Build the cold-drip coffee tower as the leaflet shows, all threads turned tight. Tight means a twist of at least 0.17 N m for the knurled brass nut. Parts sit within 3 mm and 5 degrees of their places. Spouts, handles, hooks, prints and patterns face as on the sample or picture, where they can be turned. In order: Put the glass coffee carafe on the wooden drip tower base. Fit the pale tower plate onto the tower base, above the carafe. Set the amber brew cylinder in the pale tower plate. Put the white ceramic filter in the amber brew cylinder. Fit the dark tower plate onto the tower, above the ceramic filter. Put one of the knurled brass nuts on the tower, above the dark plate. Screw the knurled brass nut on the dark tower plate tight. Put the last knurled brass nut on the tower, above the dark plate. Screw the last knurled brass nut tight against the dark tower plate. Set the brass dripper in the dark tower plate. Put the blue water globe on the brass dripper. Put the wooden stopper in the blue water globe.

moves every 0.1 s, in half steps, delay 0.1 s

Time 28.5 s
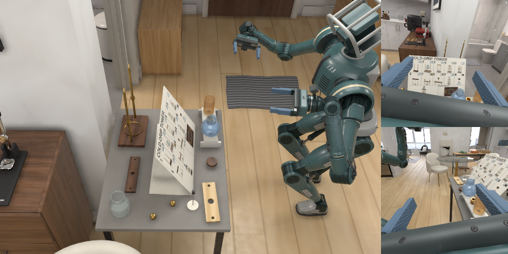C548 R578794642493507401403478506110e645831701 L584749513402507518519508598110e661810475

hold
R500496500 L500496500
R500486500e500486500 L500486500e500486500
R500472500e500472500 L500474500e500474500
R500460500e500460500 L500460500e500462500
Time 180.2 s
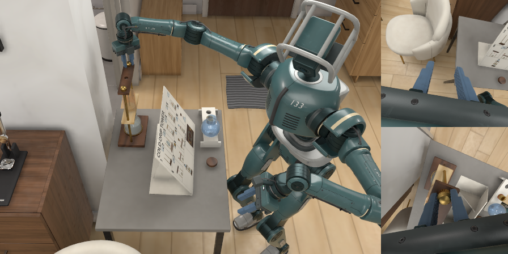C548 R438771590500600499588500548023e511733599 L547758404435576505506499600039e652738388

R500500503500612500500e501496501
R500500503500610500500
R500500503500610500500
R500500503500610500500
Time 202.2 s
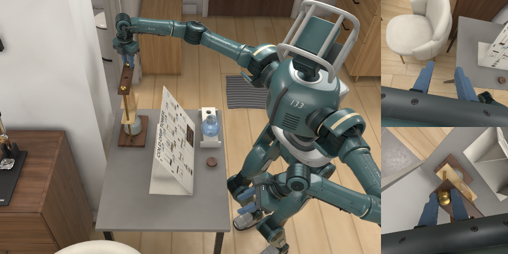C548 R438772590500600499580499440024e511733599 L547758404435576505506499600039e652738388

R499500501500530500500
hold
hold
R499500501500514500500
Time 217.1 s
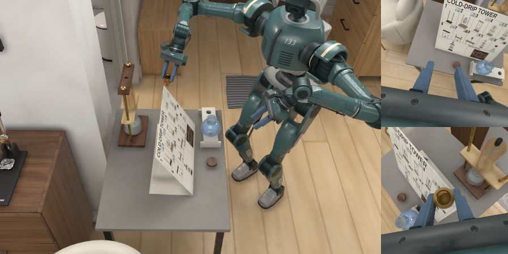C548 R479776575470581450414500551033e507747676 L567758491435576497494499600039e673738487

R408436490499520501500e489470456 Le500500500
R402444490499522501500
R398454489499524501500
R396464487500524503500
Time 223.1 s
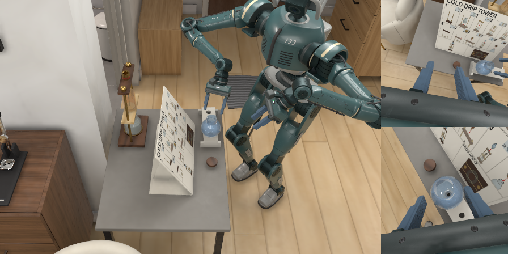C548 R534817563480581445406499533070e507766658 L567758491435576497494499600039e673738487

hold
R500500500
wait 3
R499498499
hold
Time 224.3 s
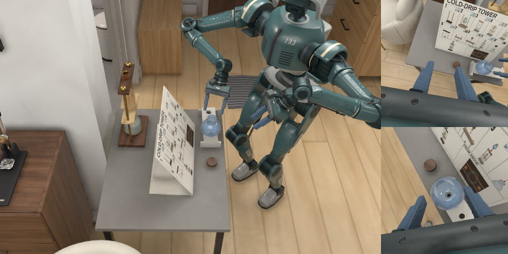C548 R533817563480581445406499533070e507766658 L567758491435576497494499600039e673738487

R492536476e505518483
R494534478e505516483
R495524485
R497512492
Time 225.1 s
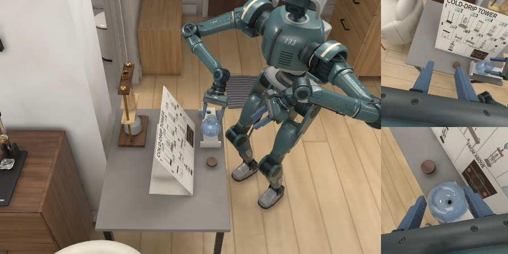C548 R532825557480581445406499533070e508770653 L567758491435576497494499600039e673739487

R500500500500500500460
R500500500500500500460
R500500500500500500460
R500500500500500500490
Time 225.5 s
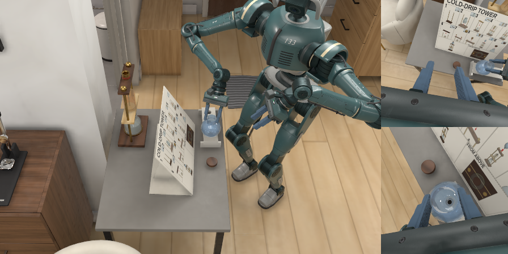C548 R532826557480581445406499533047e508770653 L567758491435576497494499600039e673739487

R500500500500500500490
R500500500500500500490
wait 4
R500488500
R500474500
R497452500
R492434500499502501500
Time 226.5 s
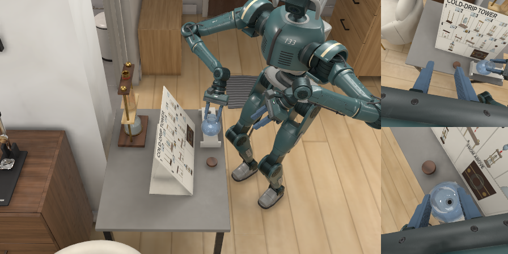C548 R532823557480581445406499533047e507769653 L567758491435576497494499600039e673739487

R473424499499506501500
R452422501500512500500e486450512
R435422502500516500500e489448512
R426418502500518500500e492454514
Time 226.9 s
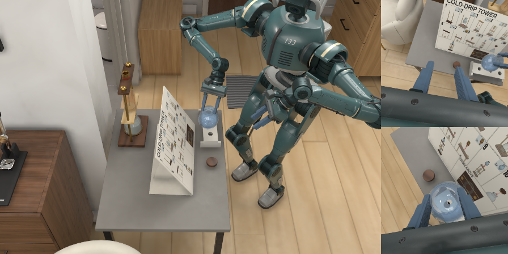C548 R526808557478581446407499537047e505761654 L567758491435576497494499600039e673739487

R422416504500520500500e493456516
R422418504500520500500e495456511
R422418501499520501500e496460507
R421418502499520501500e497460503
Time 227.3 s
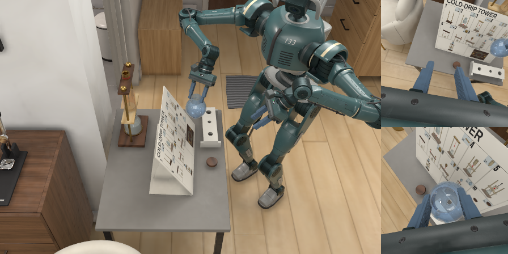C548 R511791558471581449413500549047e504752657 L567758491435576497494499600039e673738487

R422418504500518500500
R422418506500516500500
R422420509499516501500
R421420511499516501500
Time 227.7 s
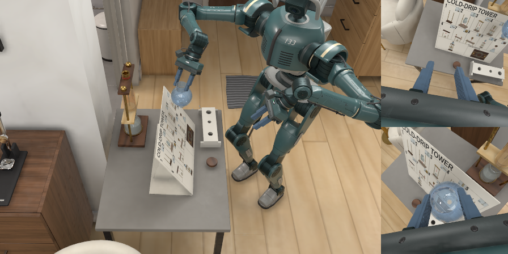C548 R494774559465581453420500560047e503744658 L567758491435576497494499600039e673739487

R420420512500514500500
R421422514501512501500
R421422516500510503500
R420422518499510501500
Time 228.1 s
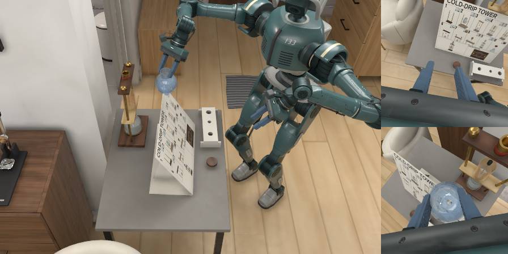C548 R477757562460581457427500568047e503737656 L567758491435576497494499600039e673739487

R417426518500512500500
R413432517500512500500
R407442517499514501500
R401452517499514501500
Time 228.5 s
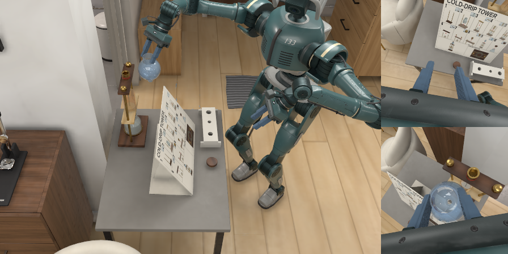C548 R460742566457581461432500574047e504730651 L567758491435576497494499600039e673739487

R407464514499514501500
R417476509500514503500
R439486506500512503500
R462494505
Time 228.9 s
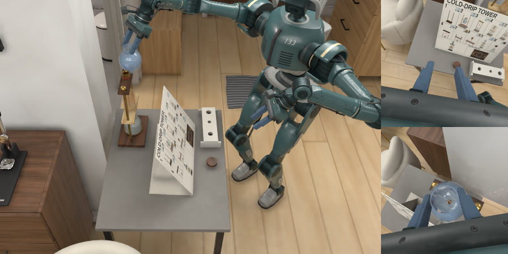C548 R441734569454581464440501580047e506724642 L567758491435576497494499600039e673739487

R483496503
R496500502500502500500
hold
R501500499
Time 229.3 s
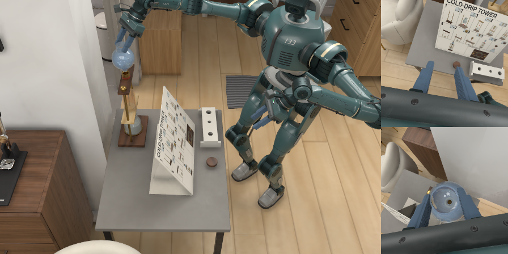C548 R436733570452581466442501582047e507722638 L567758491435576497494499600039e673739487

R501500499
R501508499
R501514499
R500518500501500501500
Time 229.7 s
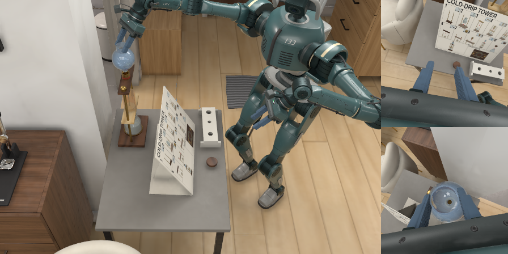C548 R436734569452581466443501582047e507723638 L567758491435576497494499600039e673739487

R500518500
R501518501
R500520503
R500524500
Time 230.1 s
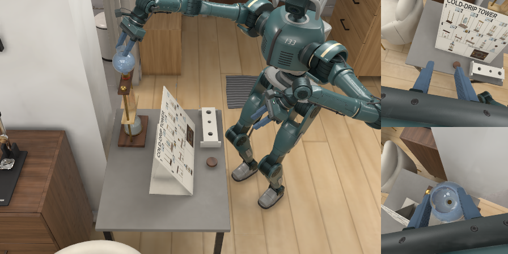C548 R436737569451581466443500582047e506725640 L567758491435576497494499600039e673739487

R497528497
R494530497501500496500
R494530497503500494500
R494530497
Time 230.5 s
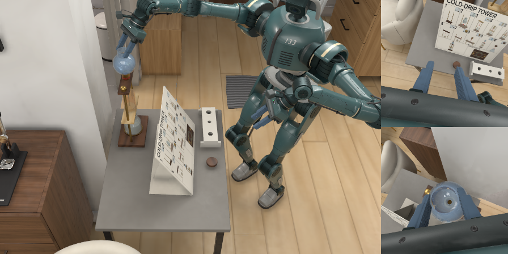C548 R436740569451581466443500582047e506727641 L567758491435576497494499600039e673739487

R496528496
R496524499
hold
hold
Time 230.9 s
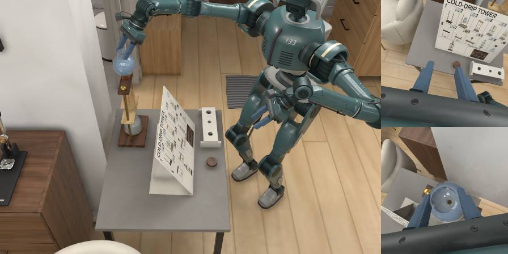C548 R436741569452581466443500582047e506727640 L567758492435576497494499600039e673739487

R496518499
R499512499501500499500
R500504500
R500498500500500500500
R500492500
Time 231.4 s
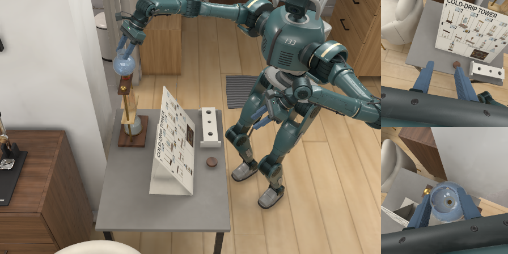C548 R436741569452581467443500582047e506727641 L567758491435576497494499600039e673739487

R501488501
R501488501
hold
hold
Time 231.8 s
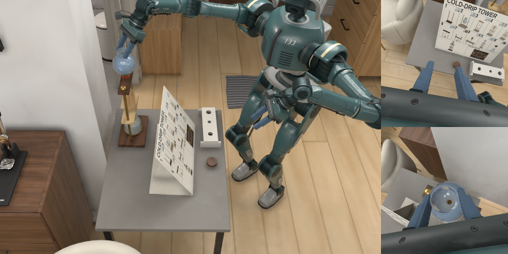C548 R436740569452581467443500582047e506726640 L567758491435576497494499600039e673739487

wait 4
R501498501
hold
hold
hold
R503500500
R503504500
R501506501
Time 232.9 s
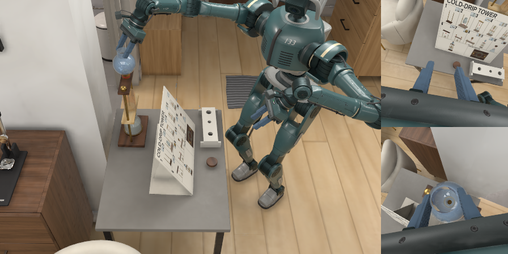C548 R436740569452581466443500582047e506727641 L567758491435576497494499600039e673739487

R501508501500500500519
R500504500
hold
hold
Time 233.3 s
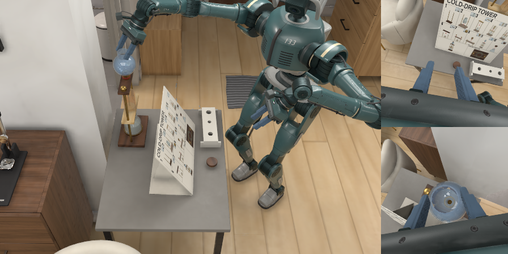C548 R436741570452581466443500582061e505727641 L567758491435576497494499600039e673739487

hold
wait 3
R500502500
hold
hold
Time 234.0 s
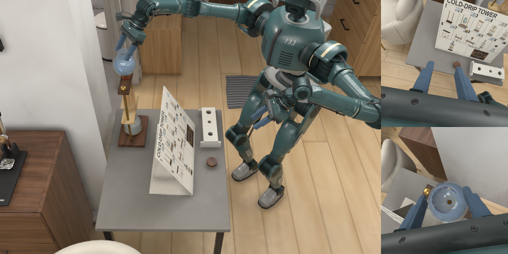C548 R436741569452581467443500582066e506727641 L567758491435576497494499600039e673739487

hold
R504492504
R513480510
R526460516
R536452520500500500508
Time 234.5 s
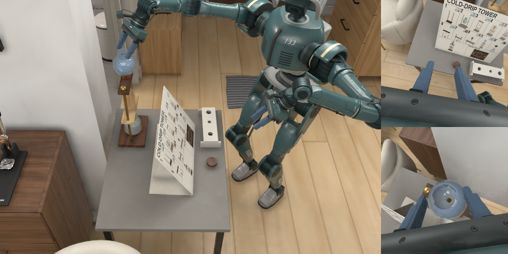C548 R438739571452581467443500582066e505727643 L567758491435576497494499600039e673739487

R548464513500496500500
R561488503499492499500
R573518489499488499500
R583544479501484499500
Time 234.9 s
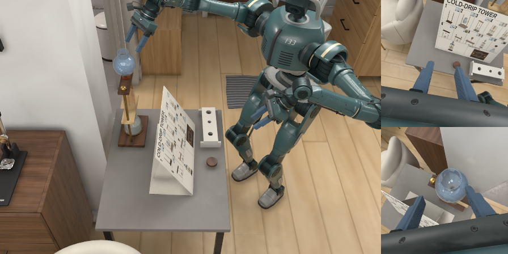C548 R449733573453580464440500580074e505725649 L567758491435576497494499600039e673739487

R580568471501484499500e494528527
R573580467501484499500
R567586467501484499500
R564586467499484499500
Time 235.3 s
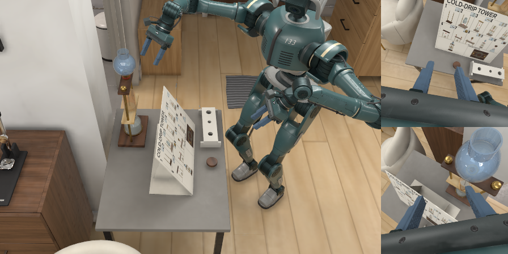C548 R465747566457581460431499572074e504731655 L567758491435576497494499600039e673739487

R566586466499484499500
R564584467500484500500
R563584466500484500500
R563586466500484500500
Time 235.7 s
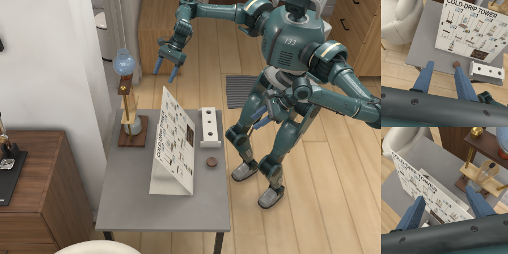C548 R479765559462581455423499564074e503740656 L567758491435576497494499600039e673739487

R563588466501484499500
R564586467500484500500
R563586466500486500500e502534477
R561586467499486499500e504536476
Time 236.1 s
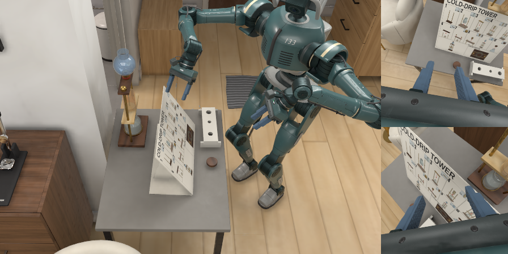C548 R492784552467581451416499555074e503748653 L567758491435576497494499600039e673739487

R561588467499484499500e505538474
R561590467500484500500
R559588467500486500500
R557588466500488500500
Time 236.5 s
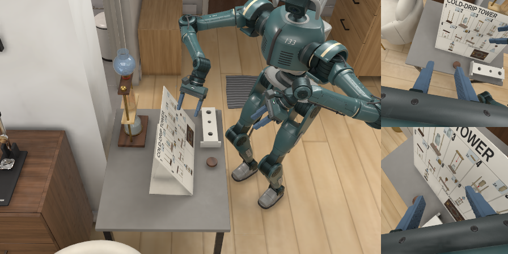C548 R505803545473581448411499545074e504756648 L567758491435576497494499600039e673739487

R557588466500486500500
R559590467500486500500
R557590469500486500500
R559592467500486500500e524546460
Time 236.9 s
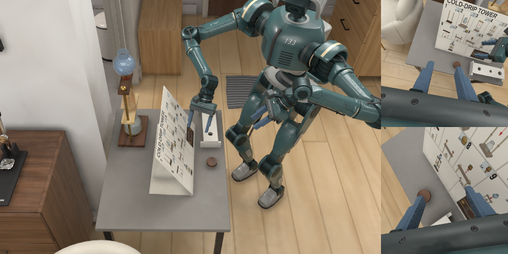C548 R517822538478581446407499536074e508767640 L567758491435576497494499600039e673738487

R557590466499486499500e529544458
R556588467499488499500e533546459
R550580470500488500500
R543568475500490500500
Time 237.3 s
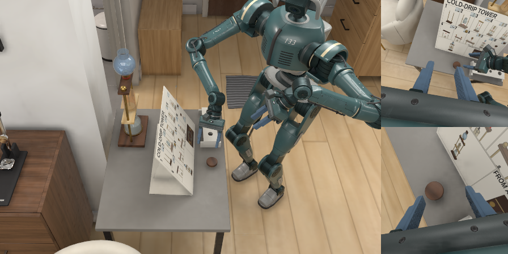C548 R529841530483581444404499527074e514777631 L567758491435576497494499600039e673738487

R529546484499494501500
R520530491500496500500
R507514496500498500500
hold
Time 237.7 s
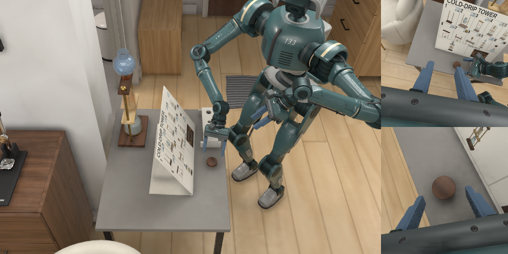C548 R534850527486581443403499523074e519783626 L567758491435576497494499600039e673738487

R500500500
hold
R500500500
R498508493
R497520486
R495530479
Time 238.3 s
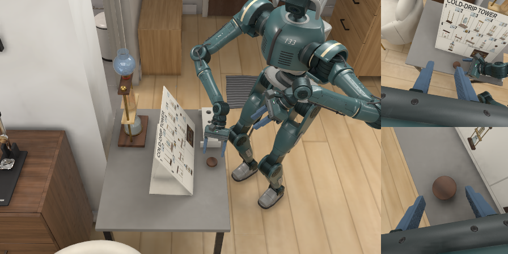C548 R534851527486581443403499523074e520783626 L567758491435576497494499600039e673738487

R494536475
R495532476
R497524483
R497512492
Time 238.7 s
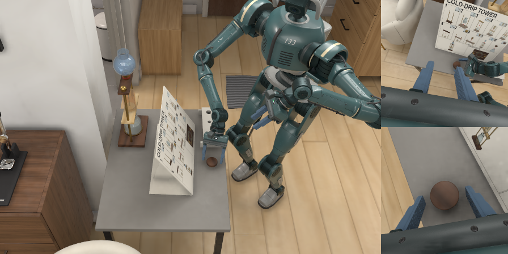C548 R533858522486581443403499523074e524786621 L567758491435576497494499600039e673738487

hold
R500500500
R500500500500500500460
R500500500500500500460
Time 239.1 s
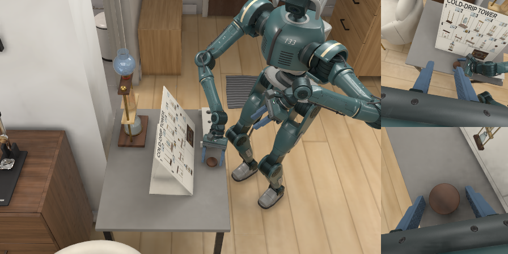C548 R533859521486581443403499523074e525787620 L567758491435576497494499600039e673738487

R500500500500500500460
R500500500500500500460
R500500500500500500460
R500500500500500500490
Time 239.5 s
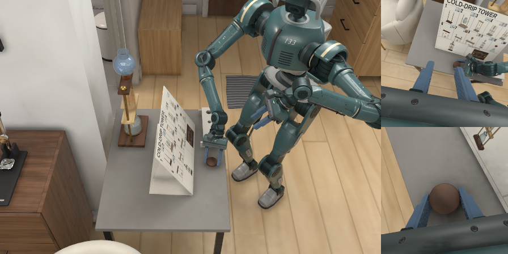C548 R533859521486581443403499523051e525787620 L567758491435576497494499600039e673738487

R500500500500500500490
R500500500500500500490
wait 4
R500488500
R500474500
R494450503500502500500e476472508
R485434508500504500500
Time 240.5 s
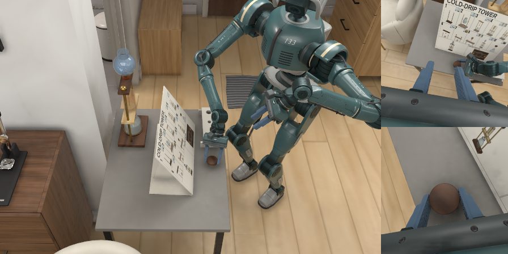C548 R533856521486581443403499523050e524786620 L567758491435576497494499600039e673738487

R468420516500506500500
R450412524500510500500
R443410528500512500500
R440408529500514500500e461446535
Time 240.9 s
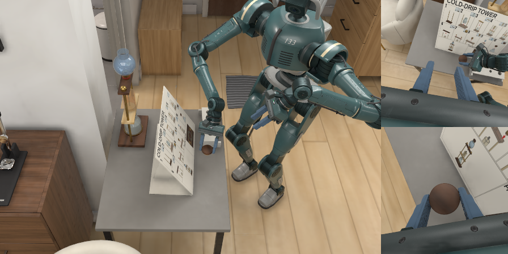C548 R525838525482581444404499529050e517778625 L567758491435576497494499600039e673739487

R440408529501512499500
R439406530501512499500
R440406531500514500500
R441408530500514500500
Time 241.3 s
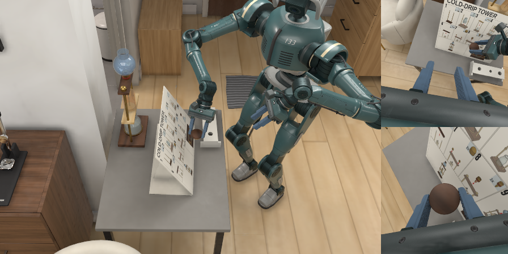C548 R513818531478581446407500537050e509766633 L567758491435576497494499600039e673739487

R441410530500512500500
R441410530500512500500
R440408534501514501500e487448529
R442410536501514501500e489448526
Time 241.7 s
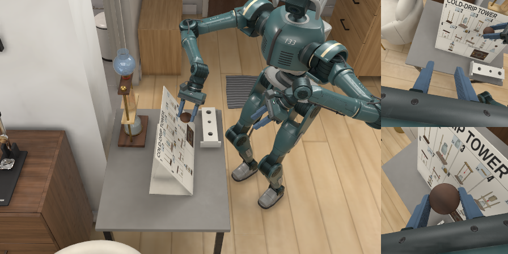C548 R500799538473581448411500546050e505757640 L567758491435576497494499600039e673739487

R443408537500514500500e492454529
R442410538500514500500e494458533
R442410541500514500500
R443412543500514500500
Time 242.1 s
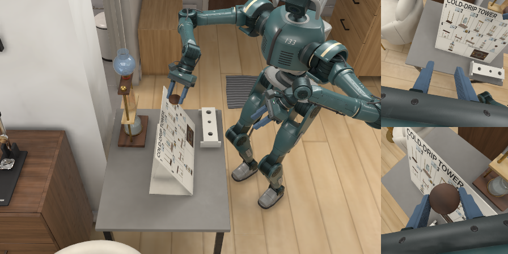C548 R488779546467581451416500555050e503747646 L567758491435576497494499600039e673738487

R443408543500514500500
R443412545500516500500
R442410547500516500500
R442414547501516501500
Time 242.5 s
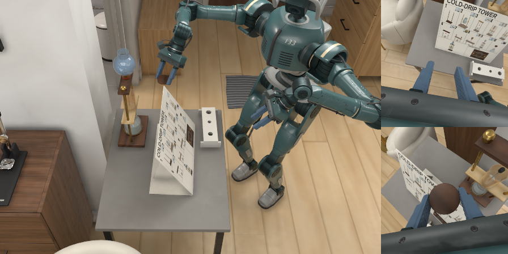C548 R476760556463581454423500564050e503739652 L567758491435576497494499600039e673739487

R438418546501516501500
R431422547500518500500
R421428546500518500500
R416438545500520500500
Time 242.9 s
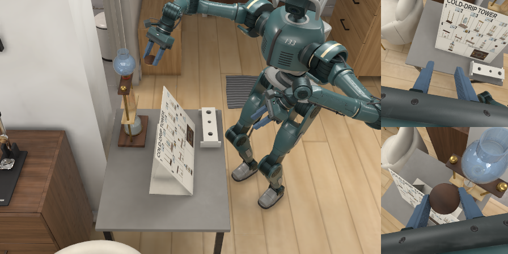C548 R463743566458581459431500572050e504731653 L567758491435576497494499600039e673739487

R419450539499518501500
R427462533500516503500
R445476523500512503500
R466488512500508500500
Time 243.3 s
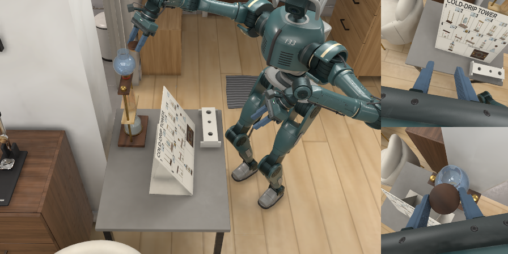C548 R447733574453581465440500580050e505726650 L567758491435576497494499600039e673739487

R485494505500504500500
hold
hold
R490504493
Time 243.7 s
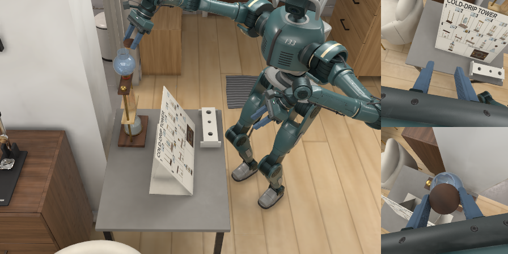C548 R444732575452581466442500582050e506724648 L567758491435576497494499600039e673739487

R478506485
R470508480
R467510477
R477512484
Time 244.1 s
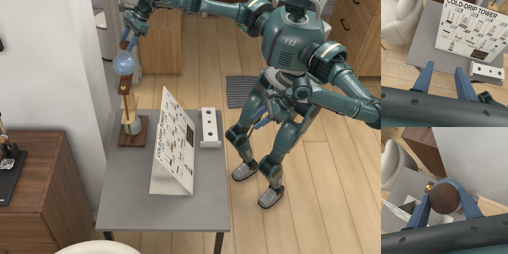C548 R439734572453581466442501582050e506724644 L567758491435576497494499600039e673739487

R488516492
R494518497
R499518499
R499520499
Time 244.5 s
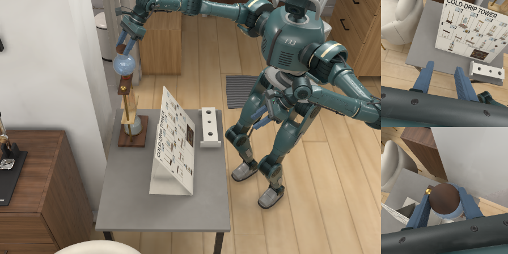C548 R436736570452581466442500582050e506725640 L567758491435576497494499600039e673739487

R496524499503500497500
R496526499
R496526499
R496522499
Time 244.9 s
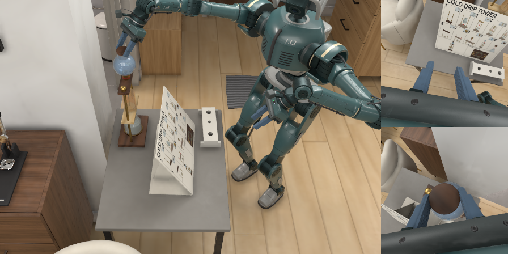C548 R436738570452581466442500582050e506726640 L567758491435576497494499600039e673739487

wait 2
R497516500
R499510501501500499500
R499502501
R500496503
